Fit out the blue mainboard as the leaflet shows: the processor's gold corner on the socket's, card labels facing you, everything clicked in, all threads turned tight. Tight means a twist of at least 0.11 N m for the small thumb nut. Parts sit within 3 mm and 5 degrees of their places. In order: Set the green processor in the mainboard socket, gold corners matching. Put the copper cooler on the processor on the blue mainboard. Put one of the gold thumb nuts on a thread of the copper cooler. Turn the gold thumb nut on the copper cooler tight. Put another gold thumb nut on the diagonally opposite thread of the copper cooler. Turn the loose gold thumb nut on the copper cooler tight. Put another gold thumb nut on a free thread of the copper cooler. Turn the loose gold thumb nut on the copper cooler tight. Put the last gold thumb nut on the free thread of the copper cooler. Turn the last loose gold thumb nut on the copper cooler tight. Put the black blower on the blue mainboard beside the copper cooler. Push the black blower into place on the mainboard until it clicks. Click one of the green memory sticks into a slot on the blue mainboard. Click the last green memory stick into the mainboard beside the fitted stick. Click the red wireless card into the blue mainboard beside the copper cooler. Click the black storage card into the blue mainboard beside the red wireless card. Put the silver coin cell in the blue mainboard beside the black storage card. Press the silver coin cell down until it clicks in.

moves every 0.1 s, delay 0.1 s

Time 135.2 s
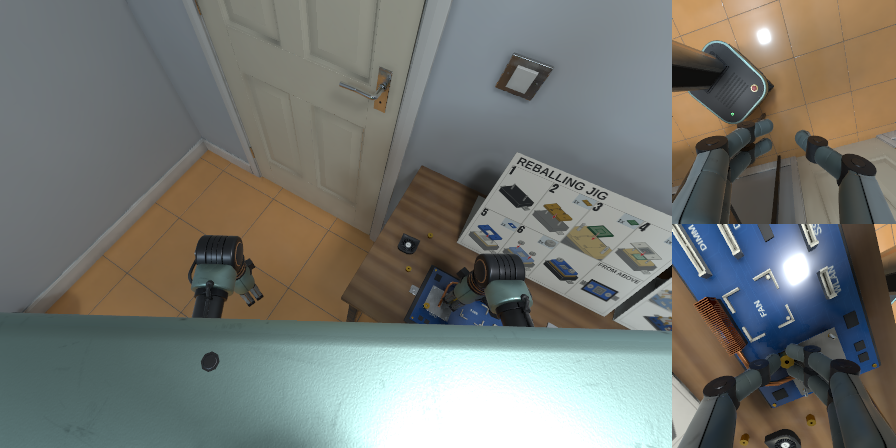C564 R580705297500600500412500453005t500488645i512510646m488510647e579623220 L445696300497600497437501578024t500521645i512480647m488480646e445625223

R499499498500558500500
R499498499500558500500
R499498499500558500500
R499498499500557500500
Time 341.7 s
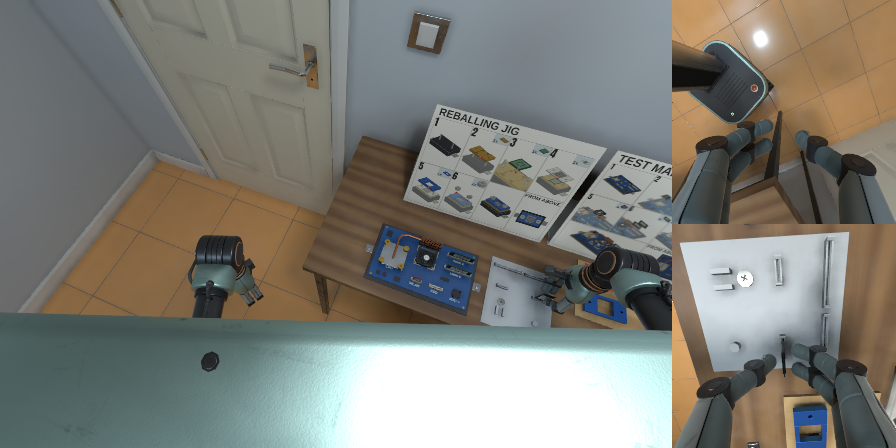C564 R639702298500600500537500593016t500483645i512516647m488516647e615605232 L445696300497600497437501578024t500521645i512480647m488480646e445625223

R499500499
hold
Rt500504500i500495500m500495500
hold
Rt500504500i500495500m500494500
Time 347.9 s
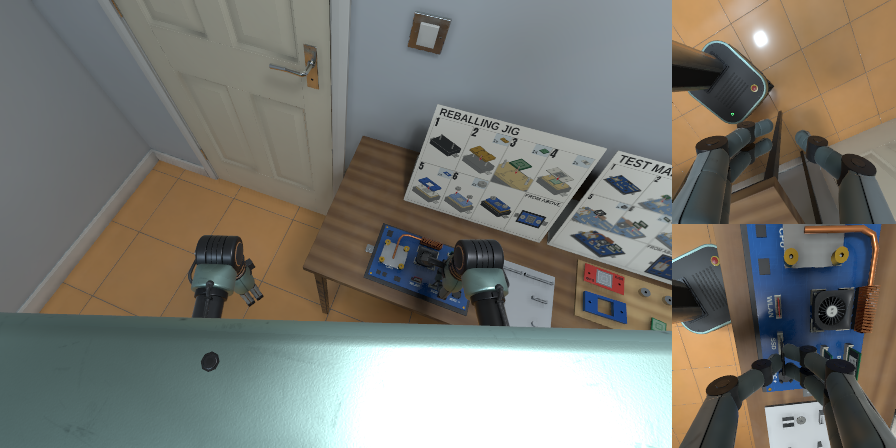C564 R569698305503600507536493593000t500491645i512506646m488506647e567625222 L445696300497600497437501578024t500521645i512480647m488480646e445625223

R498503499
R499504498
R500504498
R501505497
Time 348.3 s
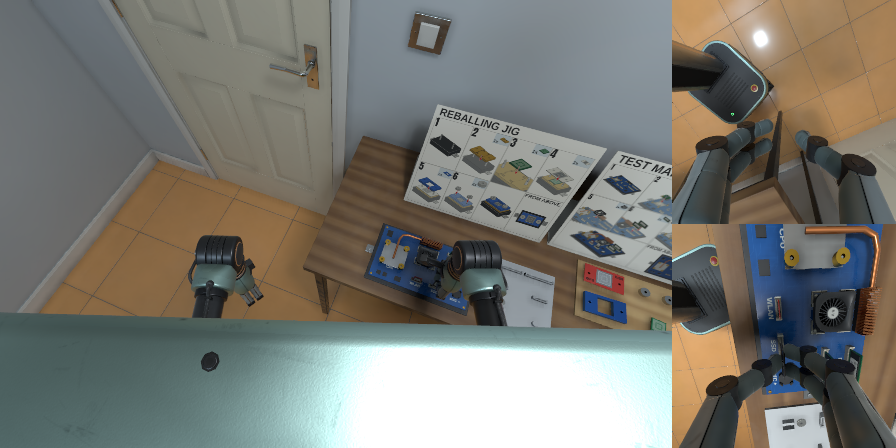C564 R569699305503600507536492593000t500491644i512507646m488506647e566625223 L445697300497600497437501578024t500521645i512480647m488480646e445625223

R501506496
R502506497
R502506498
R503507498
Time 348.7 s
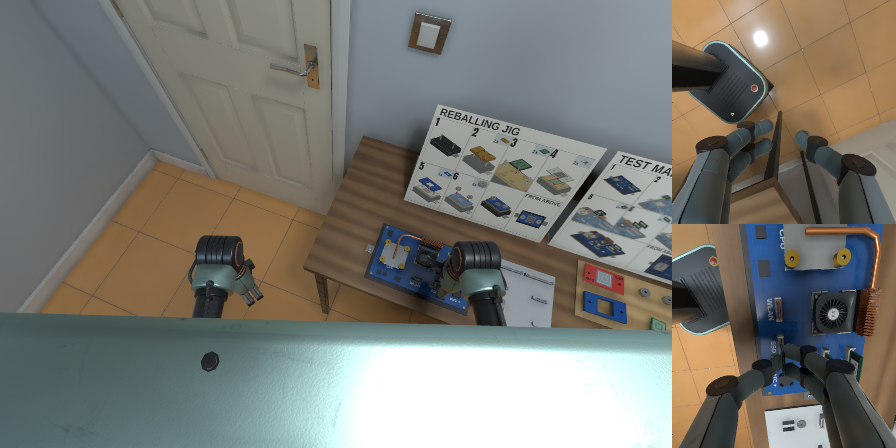C564 R569699305503600508536492593000t500492644i512507646m488506647e567625223 L445697300498600497437501578024t500521645i512480647m488480646e446625224

R502508496
R502509495i500488494m500488494
R502510493
R503509494
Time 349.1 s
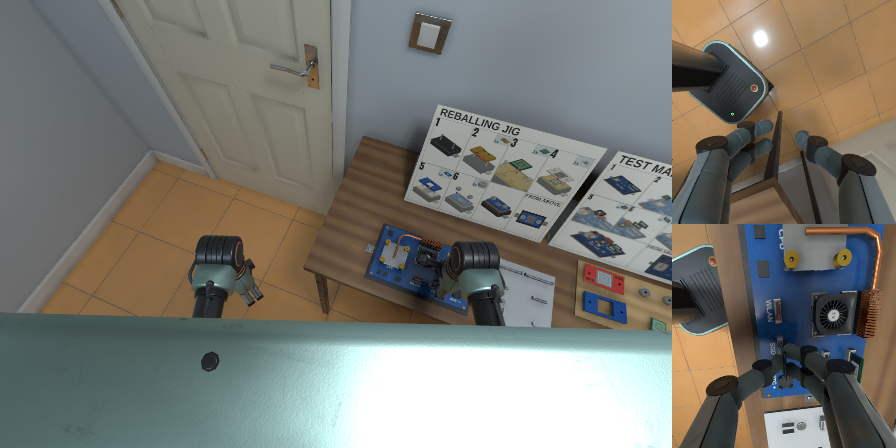C564 R569700305503600508536492593000t500492644i512507647m488507647e566626223 L445697300498600497437501578024t500521645i512480647m488480646e446625223

R502506496
hold
hold
R502500497
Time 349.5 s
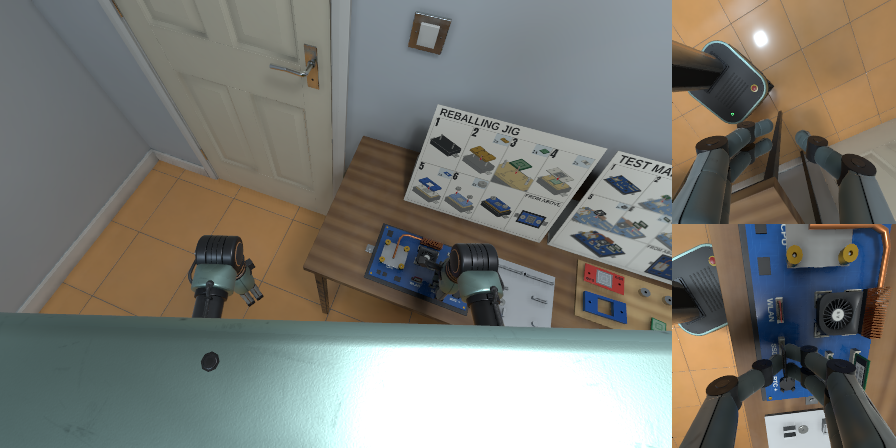C564 R569701305503600508536492593000t500492644i512507646m488507646e566626223 L445697300498600497437501578024t500521645i512480647m488480646e445625223

R503497498
R503496499
R501495500
R500495500
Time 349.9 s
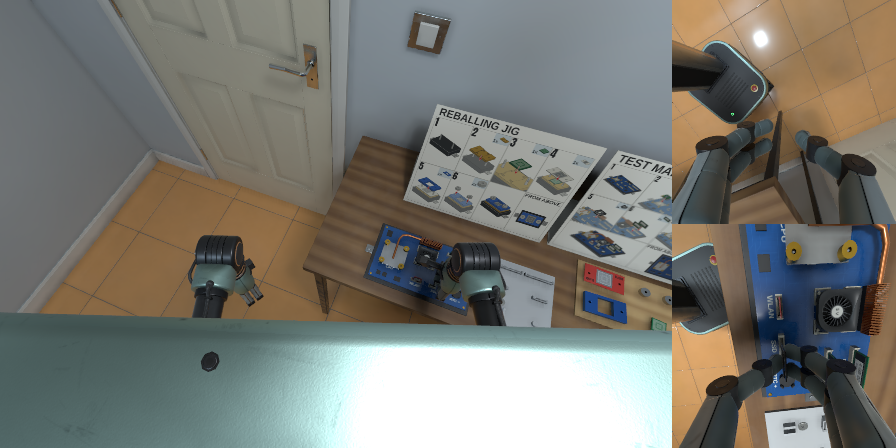C564 R569700304503600507536493593000t500492644i512507646m488507646e566625223 L445696300497600497437501578024t500521645i512480647m488480646e445625223

hold
hold
hold
hold
R500497499
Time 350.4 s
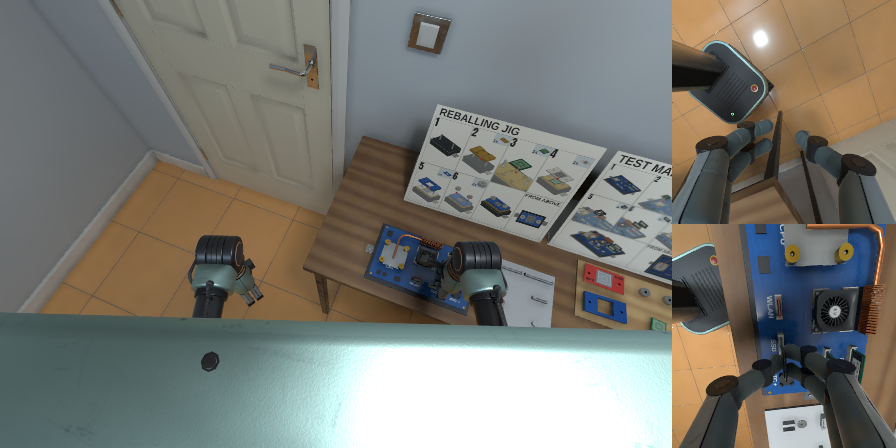C564 R569700305503600507536492593000t500492644i512507646m488507646e566625223 L445696300497600497437501578024t500521645i512480647m488480646e445625223

R500495499t500512494m500487494
R500493499
R500491499
R500492499
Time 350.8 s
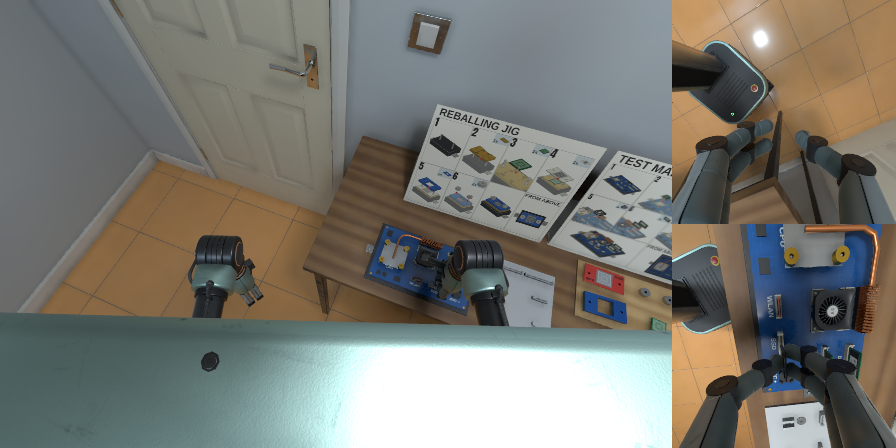C564 R569697305503600507536492593000t500492644i512507646m488507646e567625222 L445696300497600497437501578024t500521645i512480647m488480646e445625223

R500494500
hold
hold
hold
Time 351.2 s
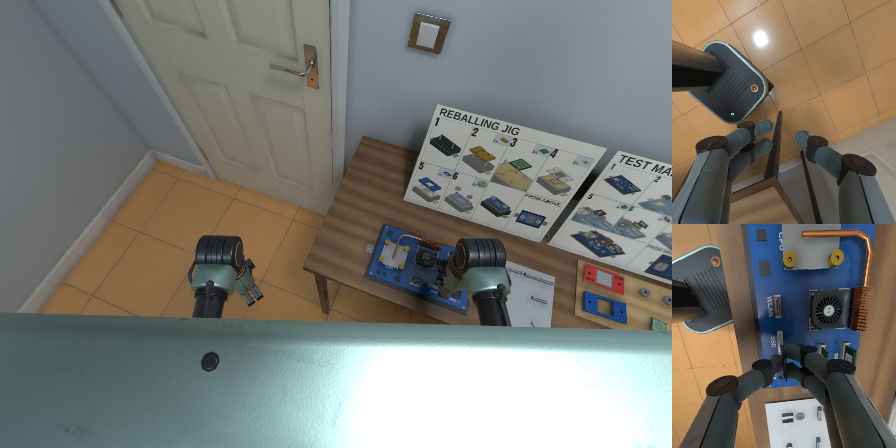C564 R569696305503600507536492593000t500492644i512507646m488507646e567625222 L445696300497600497437501578024t500521645i512480647m488480646e445625223

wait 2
R499501499500500501500
R498503499
R499504499
R499504499
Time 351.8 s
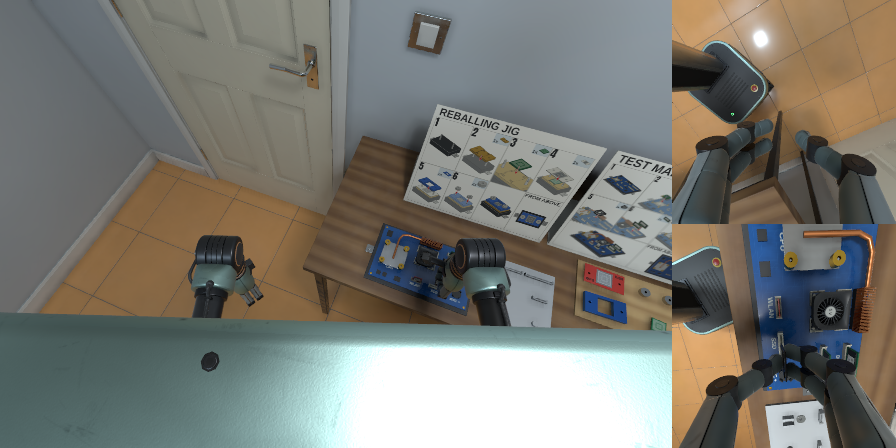C564 R569697305502600507537493593000t500492644i512507646m488507646e567625222 L445696300497600497437501578024t500521645i512480647m488480646e445625223

R500503499
R501503499
R500503499
R498503499
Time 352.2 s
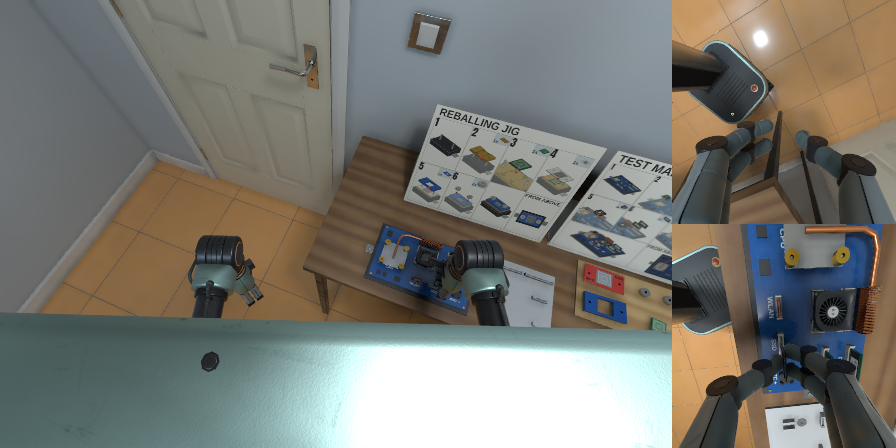C564 R569698305502600507537493593000t500492644i512507646m488507646e567625223 L445696300497600497437501578024t500521645i512480647m488480646e445625223

R498503499
R500502498
R500502497
R500502497t500511495i500487494m500486494
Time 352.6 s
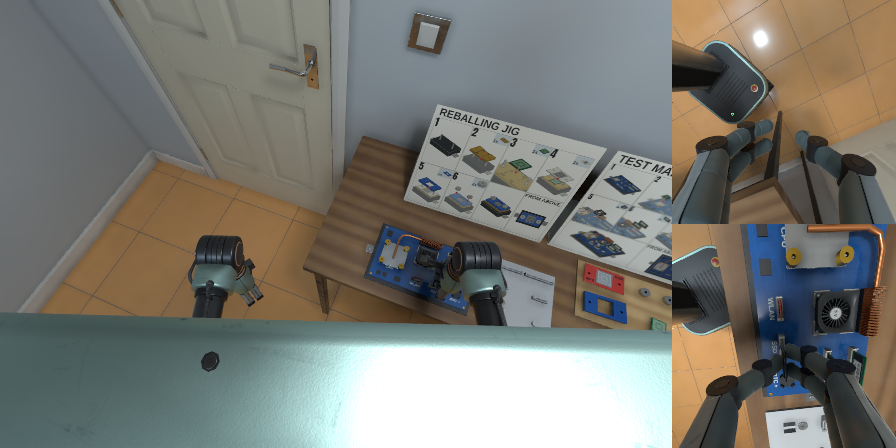C564 R569700304502600507537493593000t500492644i512507646m488507646e566625223 L445696300497600497437501578024t500521645i512480647m488480646e445625223

R500502499
R501501501
R500501501
R499503499
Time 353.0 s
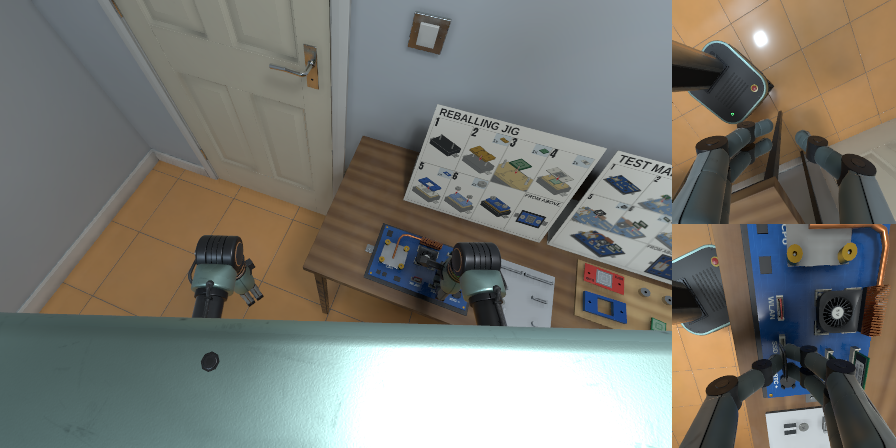C564 R569701305502600507537493593000t500492644i512507646m488507647e566625223 L445696300497600497437501578024t500521645i512480647m488480646e445625223

R499504498
R499506497
R499507497
R499507496
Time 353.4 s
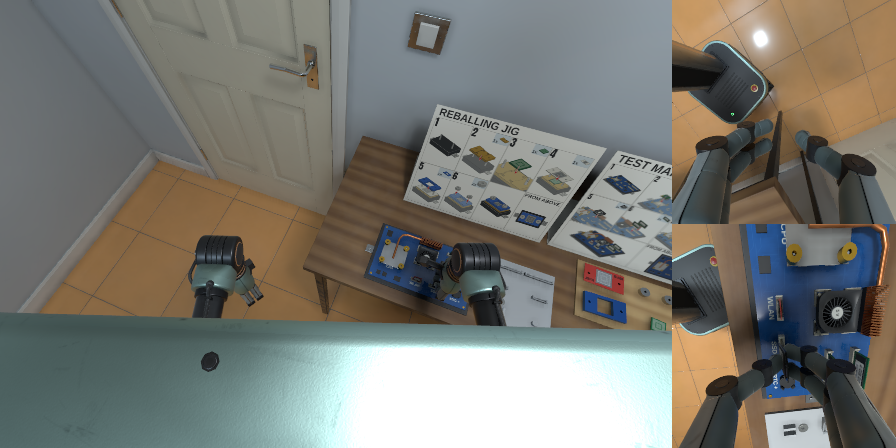C564 R569701305502600508536492593000t500492644i512507646m488507647e566626223 L445697300497600497437501578024t500521645i512480647m488480646e445625224

hold
hold
R499503499
R499500500
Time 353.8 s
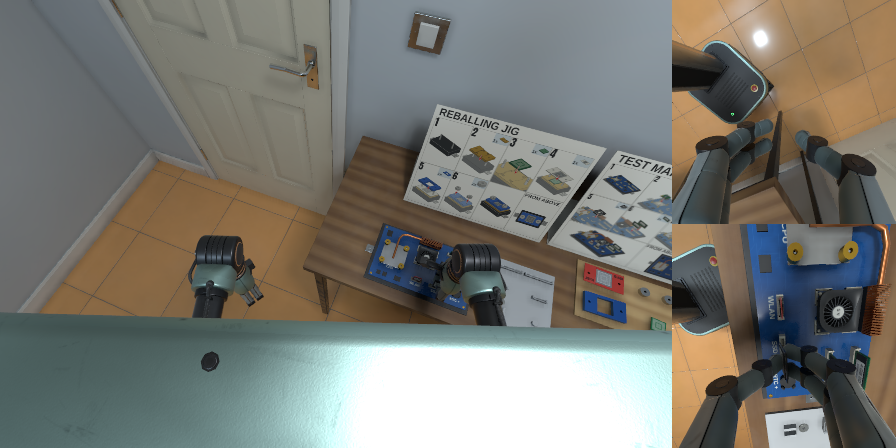C564 R569701305502600508536492593000t500492644i512507646m488507647e567625223 L445697300497600497437501578024t500521645i512480647m488480646e445625224

R499498501
R500496500
R500496500
hold
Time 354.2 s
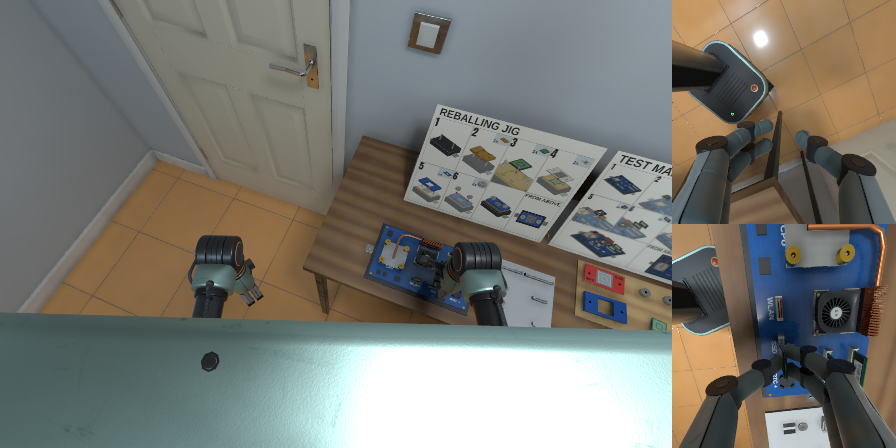C564 R569700305502600507537493593000t500491644i512507646m488506647e566625223 L445696300497600497437501578024t500521645i512480647m488480646e445625223

hold
R500499499
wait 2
R500497499
R500495499
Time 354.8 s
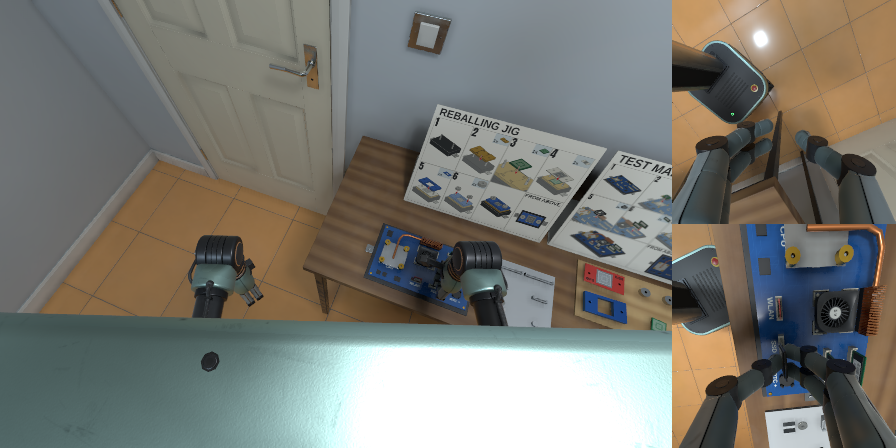C564 R569700305502600507537493593000t500491644i512507646m488506647e567625223 L445696300497600497437501578024t500521645i512480647m488480646e445625223

R500493499
R500491499
R500492500
R500494500
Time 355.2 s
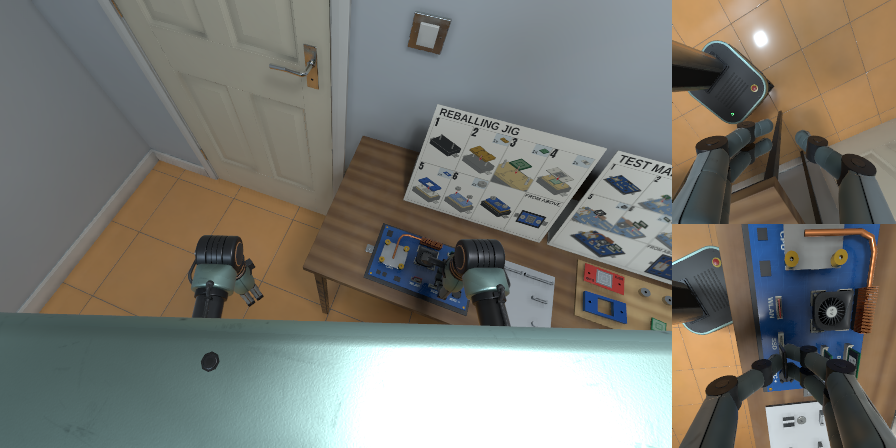C564 R569697305502600507537493593000t500491644i512507646m488506647e567625222 L445696300497600497437501578024t500521645i512480647m488480646e445625223

Rm500486493
hold
hold
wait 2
R499501499500501500500
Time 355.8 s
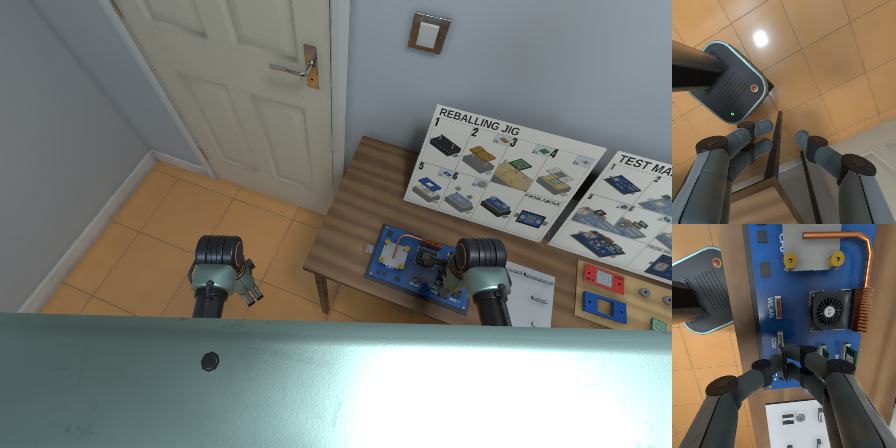C564 R569696305502600507537493593000t500491644i512507646m488506647e567625222 L445696300497600497437501578024t500521645i512480647m488480646e445625223

R499502498
R499503499
R500504499
R501504499
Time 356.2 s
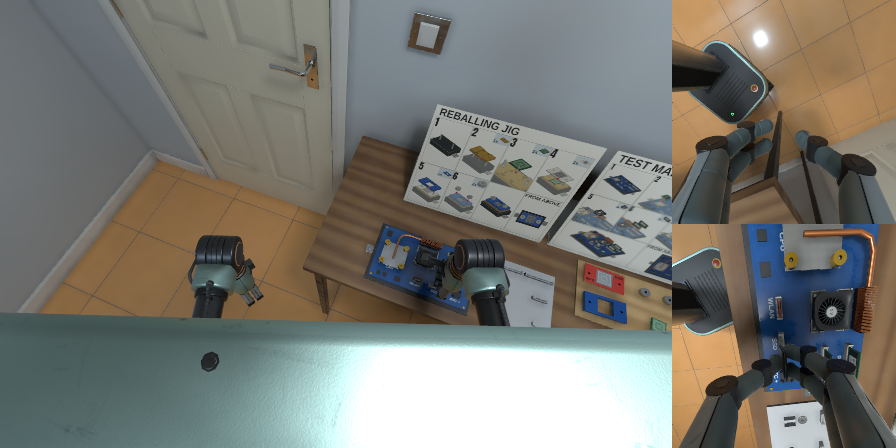C564 R569697305502600507537493592000t500491644i512507646m488506647e567625222 L445696300497600497437501578024t500521645i512480647m488480646e445625223

R501503499
R499502499
R498502499
R499503499
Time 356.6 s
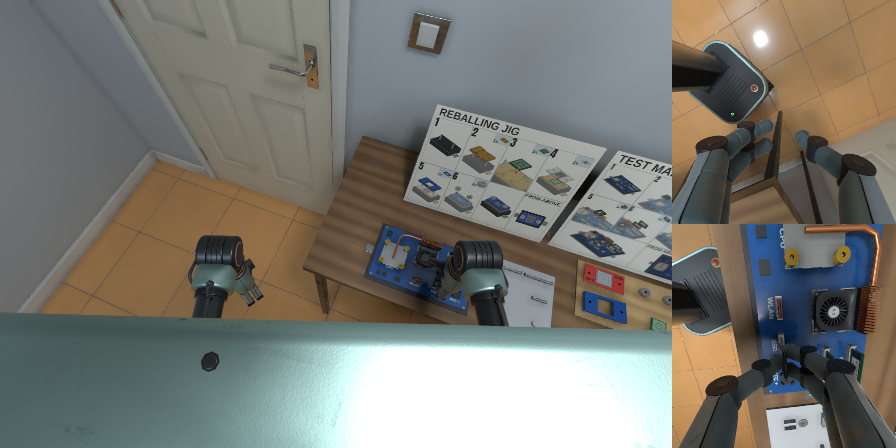C564 R569699305502600507537493592000t500491644i512507646m488506647e567625223 L445696300497600497437501578024t500521645i512480647m488480646e445625223

R500503498
R500502497
R500502497t500511496m500485492
R500502499
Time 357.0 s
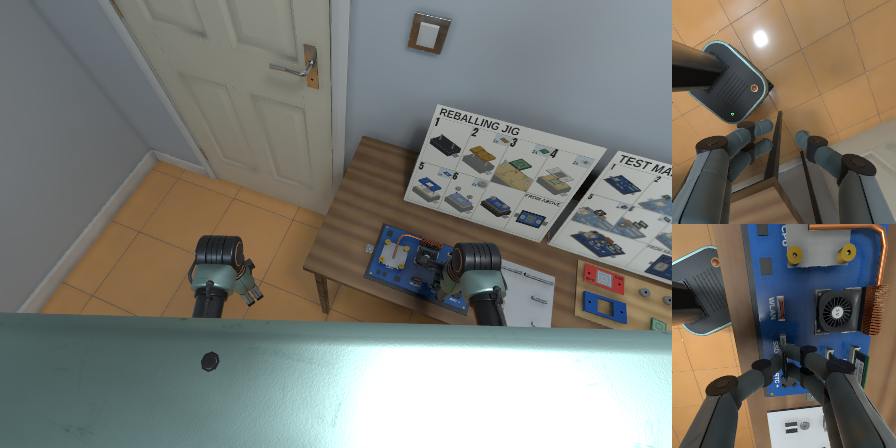C564 R569700304502600507537493593000t500491644i512507646m488506647e566625222 L445696300497600497437501578024t500521645i512480647m488480646e445625223

R500501501
R500501501
R500502500
R500503498
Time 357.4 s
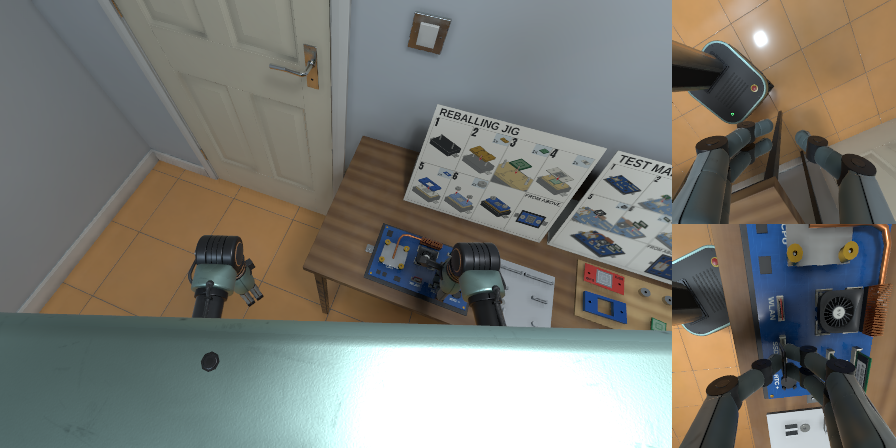C564 R569701304502600507537493593000t500491645i512507646m488506646e566625223 L445696300497600497437501578024t500521645i512480647m488480646e445625223

R499503498
R499503498
R500502498
R500501498
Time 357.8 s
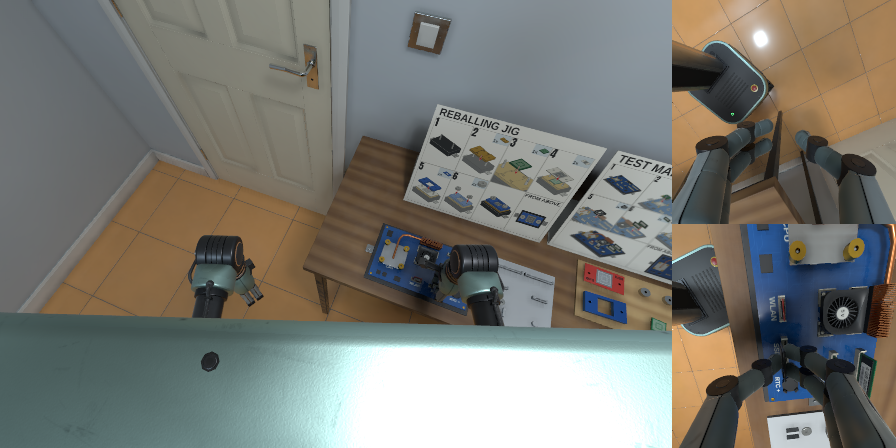C564 R569702304502600507537493593000t500491645i512507646m488506646e566626223 L445696300497600497437501578024t500521645i512480647m488480646e445625223

hold
R500497500
R501494501
R501492502
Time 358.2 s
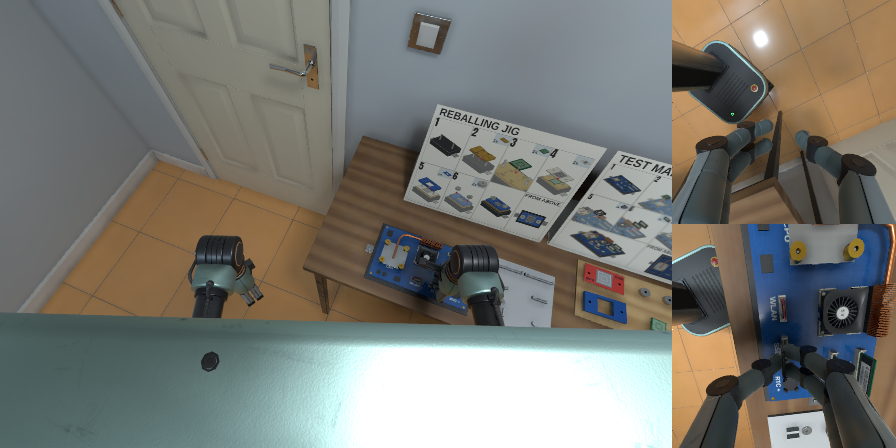C564 R569702304502600507537493592000t500491645i512507646m488506646e566625223 L445696300497600497437501578024t500521645i512480647m488480646e445625223

R501493501
R500495501
hold
hold
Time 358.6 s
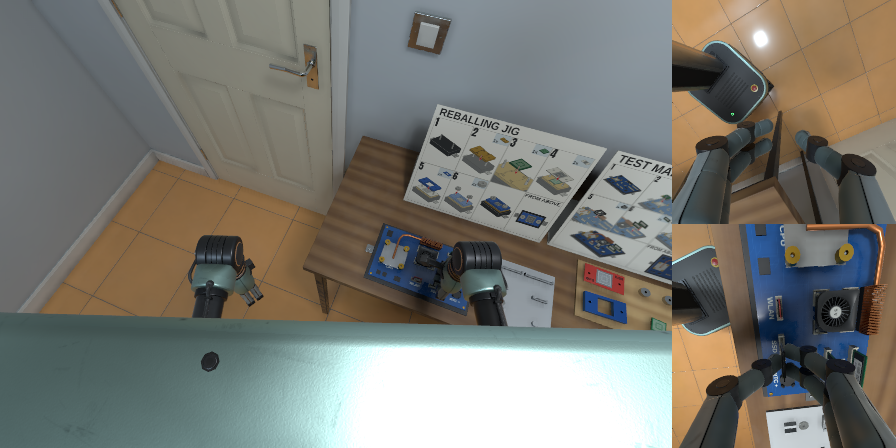C564 R569700305502600507537493592000t500491645i512507646m488506646e566625223 L445696300497600497437501578024t500521645i512480647m488480646e445625223

R500499499
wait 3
R500497499
R500495499
R500493499
R500492499
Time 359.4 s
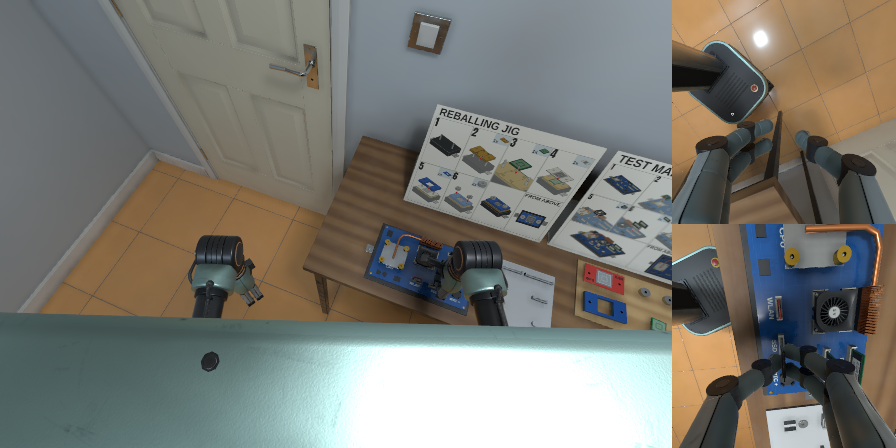C564 R569699305502600507537493592000t500491645i512507646m488506646e567625223 L445696300497600497437501578024t500521645i512480647m488480646e445625223

R500492499
R500494499
hold
hold
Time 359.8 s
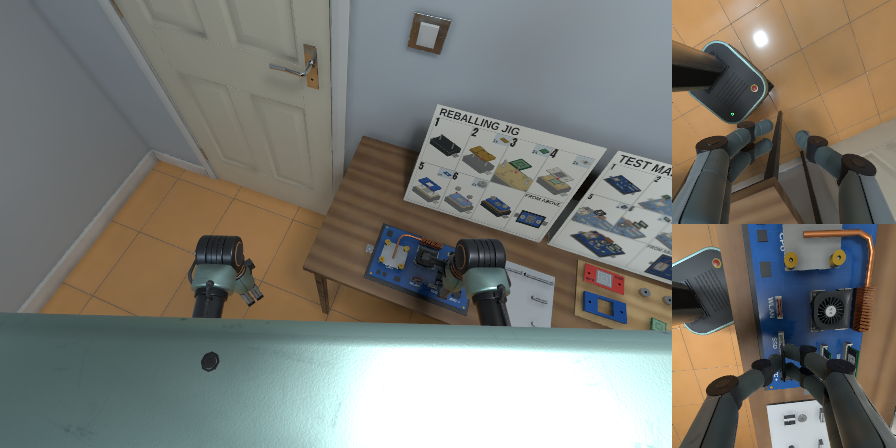C564 R569696304502600507537493592000t500491645i512507646m488506646e567625222 L445696300497600497437501578024t500521645i512480647m488480646e445625223

R499499500
hold
hold
R500499499
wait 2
R501501499501500502500
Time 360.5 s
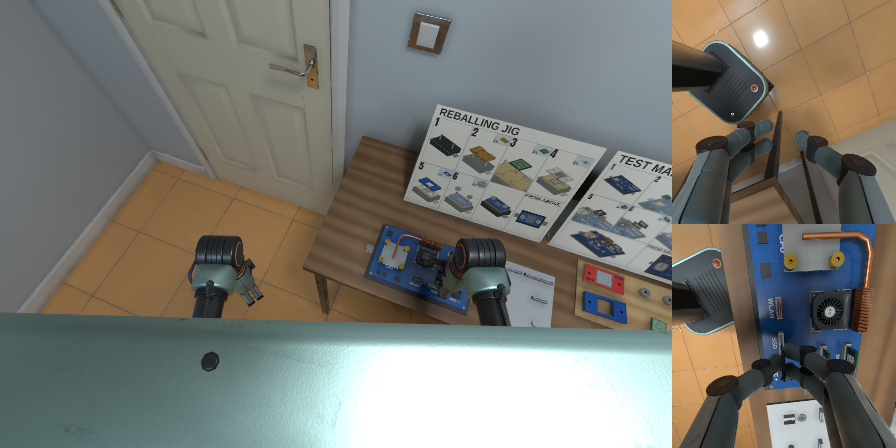C564 R569696305502600507537493592000t500491645i512507646m488506646e567625222 L445696300497600497437501578024t500521645i512480647m488480646e445625223

R502502499502501504500
R503504498503501507500
R503506498504500509500
R503506498504500509500t500512494m500487493
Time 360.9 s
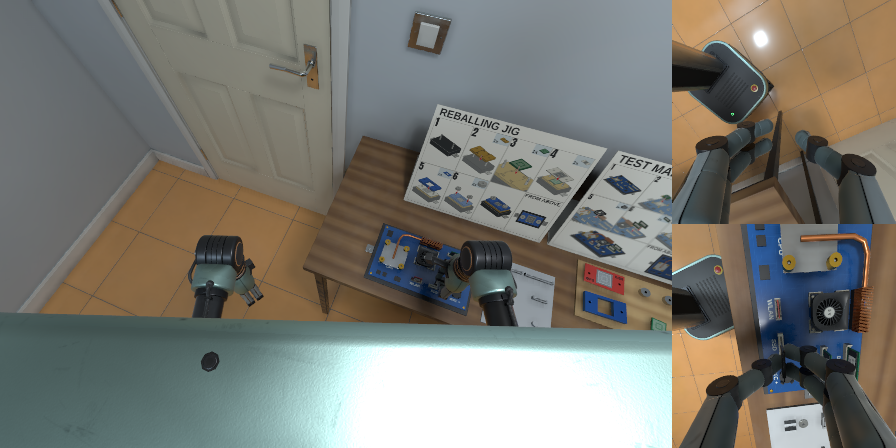C564 R570697305496599509538493592000t500491645i512507646m488506646e571625221 L445696300497600497437501578024t500521645i512480647m488480646e445625223

R502504498503500507500
hold
hold
hold
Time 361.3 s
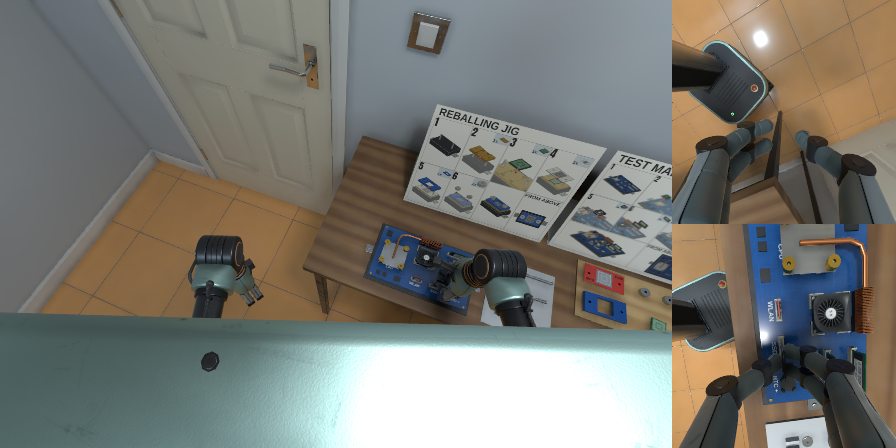C564 R570699304487598513539493592000t500491644i512507646m488506646e577623219 L445696300497600497437501578024t500521645i512480647m488480646e445625223

hold
hold
R500501500501500500500
R499503500
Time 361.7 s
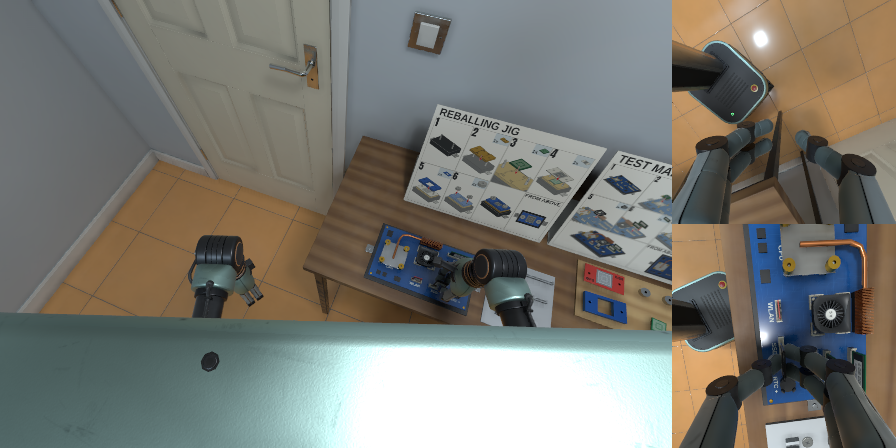C564 R570699304487598513539493592000t500491644i512507646m488506646e578623219 L445696300497600497437501578024t500521645i512480647m488480646e445625223

R499503500
R499502500
R500502499
R501502499
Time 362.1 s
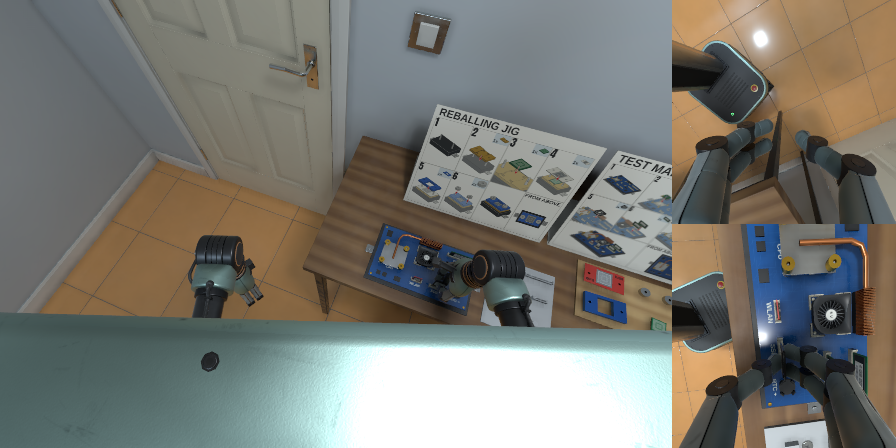C564 R570700305487598514539492592000t500491644i512507646m488506646e577623219 L445696300497600497437501578024t500521645i512480647m488480646e445625223

R500502499
R499502499
R500502499
R501502499
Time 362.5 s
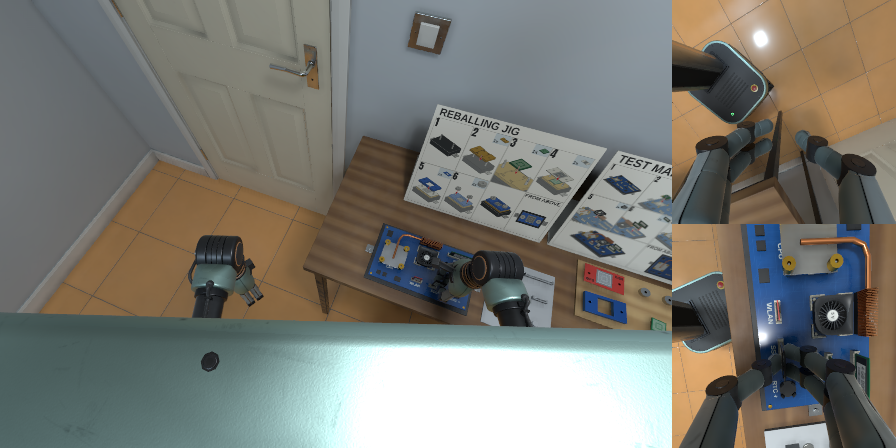C564 R570701305487598514539492592000t500491644i512507646m488506646e577623220 L445697300497600497437501578024t500521645i512480647m488480646e445625223

hold
R501503498
hold
R501503498
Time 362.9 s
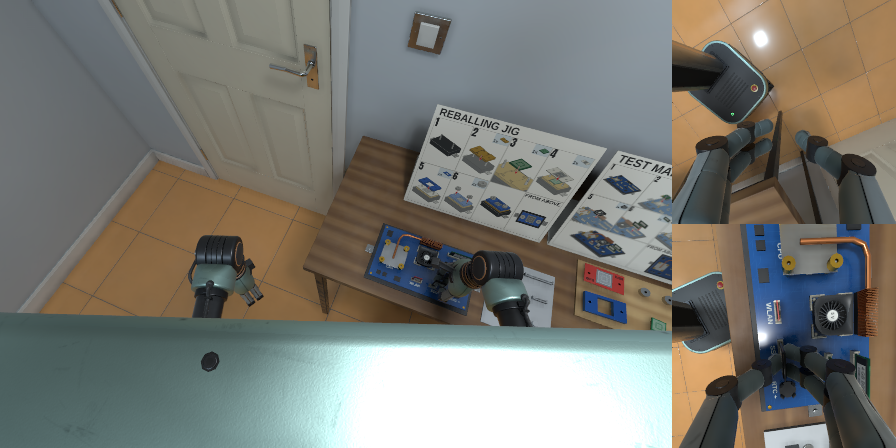C564 R570701305487598514539492592000t500491644i512507646m488506646e577623220 L445697300497600497437501578024t500521645i512480647m488480646e445625223

R501503499
hold
hold
hold
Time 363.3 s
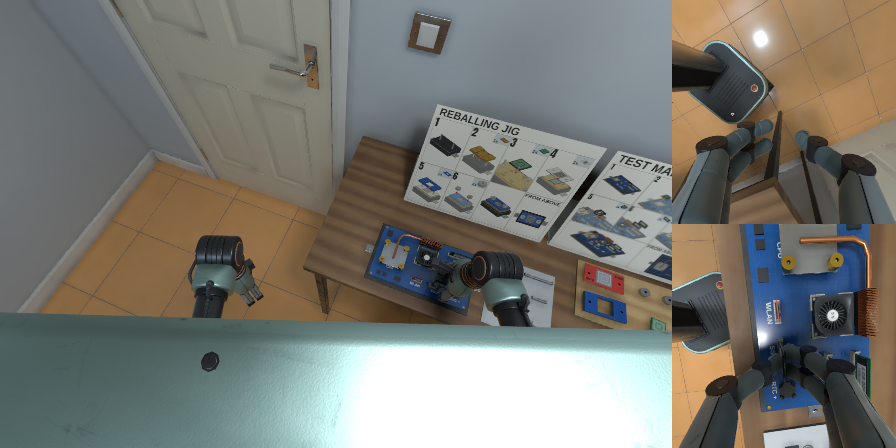C564 R570702305487598514539492592000t500491644i512507646m488506646e577623220 L445697300497600497437501578024t500521645i512480647m488480646e445625224

hold
R500503497
hold
R500503496
hold
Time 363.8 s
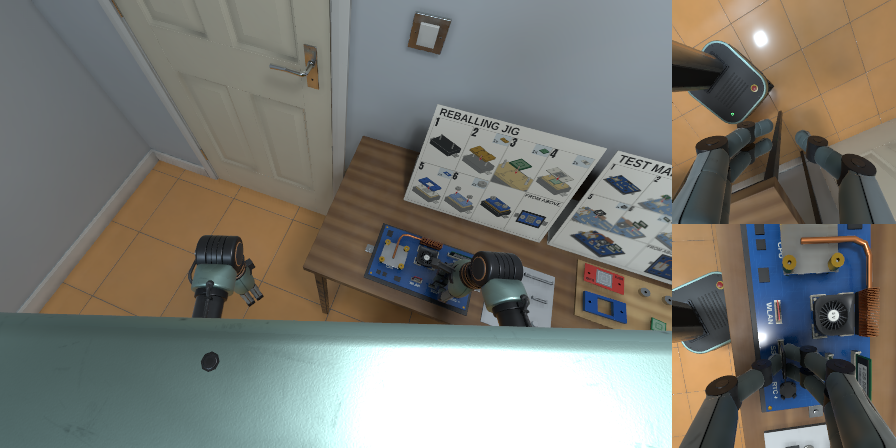C564 R570702305487598515539492592000t500491644i512507646m488506646e577623220 L445696300497600497437501578024t500521645i512480647m488480646e445625224

R501503498
R501504500
R501504499
R500504497
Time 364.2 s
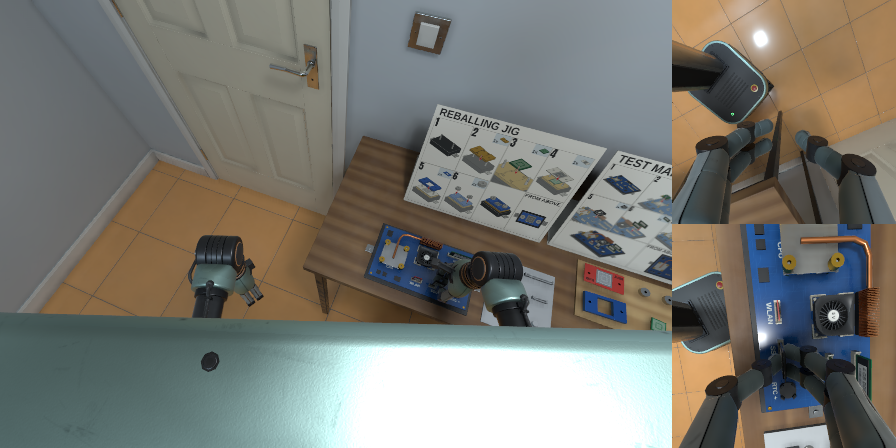C564 R570702305487598515539492592000t500491644i512506646m488506646e577623220 L445696300497600497437501578024t500521645i512480647m488480646e445625224

R500505497
R501506497
R501506497
R501507497
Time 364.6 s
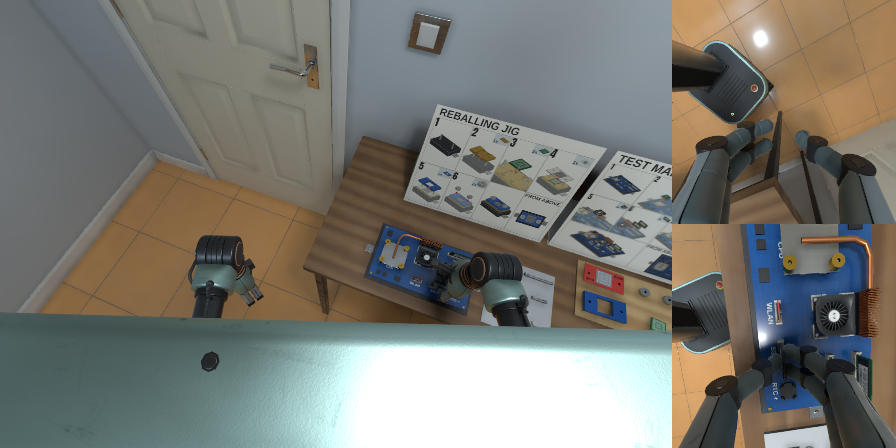C564 R570702305487598515539491592000t500491644i512506646m488506646e577623220 L445697300497600497437501578024t500521645i512480647m488480646e445625224

hold
R501506497t500511496
hold
hold
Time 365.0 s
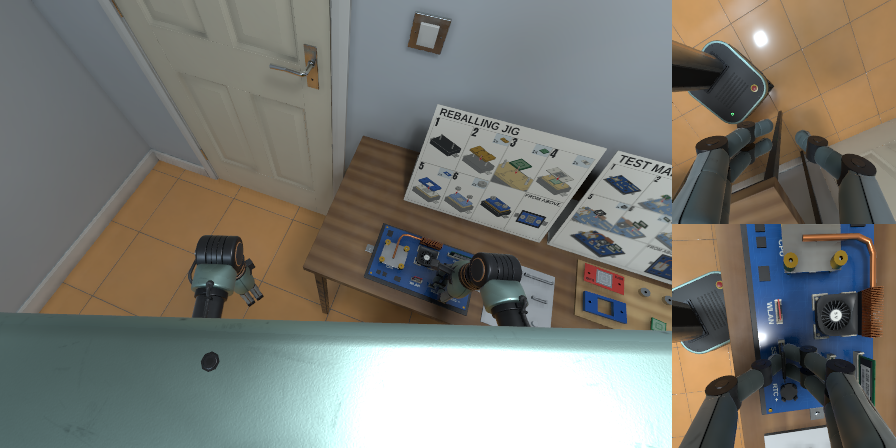C564 R570703305487598515539492592000t500491644i512506646m488506646e577623220 L445696300497600497437501578024t500521645i512480647m488480646e445625223

R501505497
R501506497
R501506497
R501507497
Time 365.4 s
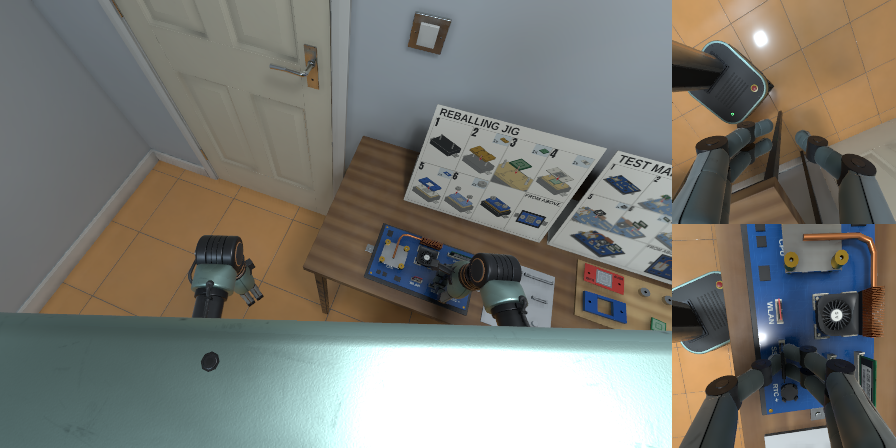C564 R570703305487598515539492592000t500491644i512506646m488506646e577623220 L445696300497600497437501578024t500521645i512480647m488480646e445625224

hold
hold
R501504498
R502501499
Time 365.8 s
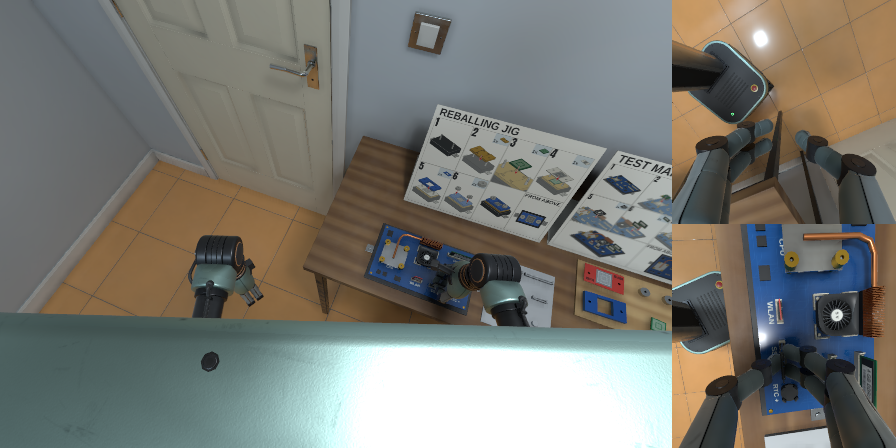C564 R570703305487598515539491592000t500491644i512506646m488506646e577623220 L445697300498600497437501578024t500521645i512480647m488480646e445625224

R502499500
R502497500
R501497500
R501497499
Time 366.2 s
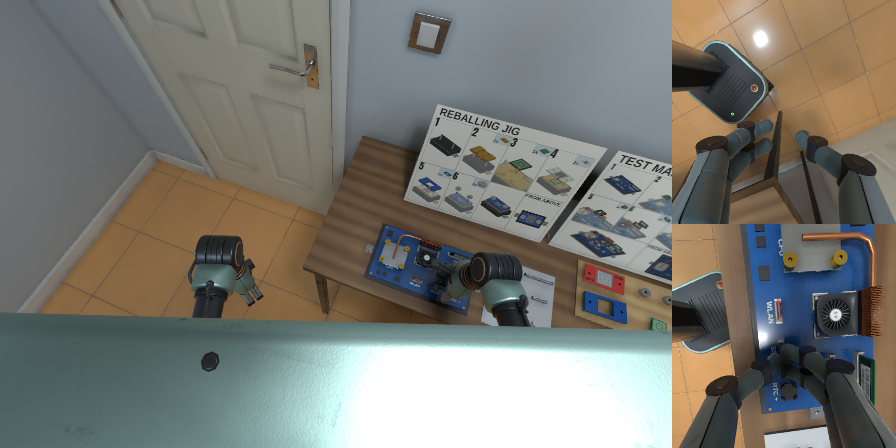C564 R570702304487598514539492592000t500490645i512506646m488506646e577623220 L445696300497600497437501578024t500521645i512480647m488480646e445625223

hold
Rt500513494i500489495m500487494
hold
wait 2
R501498500
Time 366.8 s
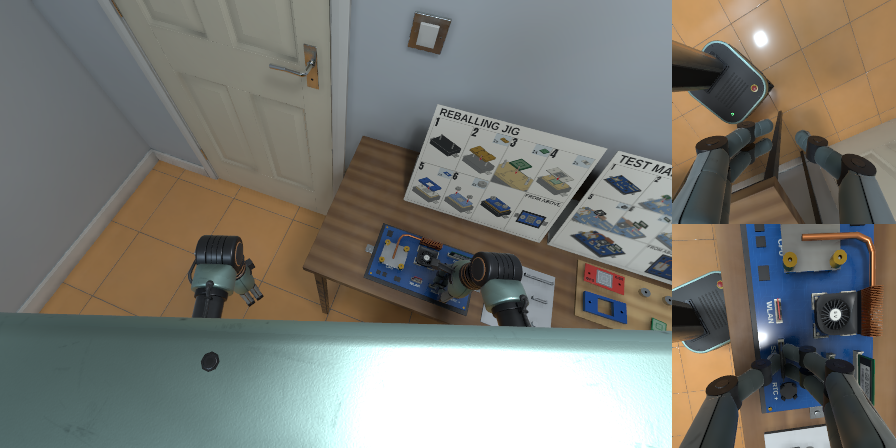C564 R570702304487598514539492592000t500490645i512506646m488506646e577623220 L445696300497600497437501578024t500521645i512480647m488480646e445625223

R501499500t500510495i500492496m500491495
Rt500504499i500497499m500497499
Rt500499500i500501500m500501500
Rt500498500i500502500m500502500
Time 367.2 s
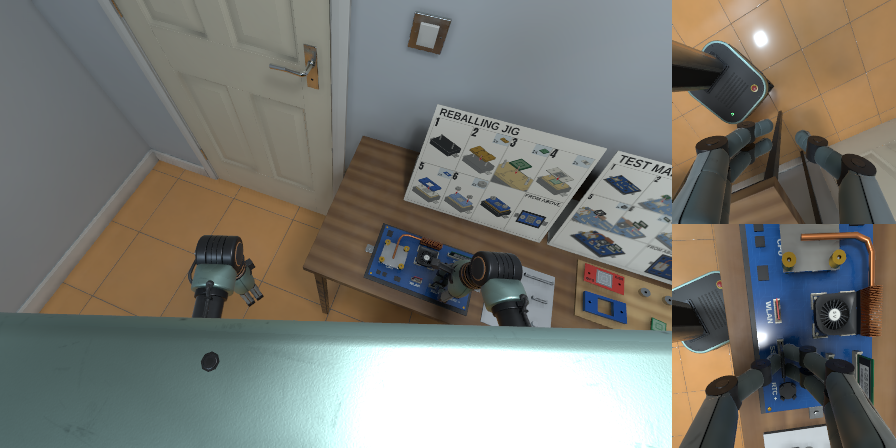C564 R570702305487598514539492592000t500489645i512506646m488506646e577623220 L445696300497600497437501578024t500521645i512480647m488480646e445625223

Rt500497500i500503500m500503500
R500500499t500496500i500504500m500504500
Rt500494500i500507500m500507500
Rt500497500i500506500m500506500
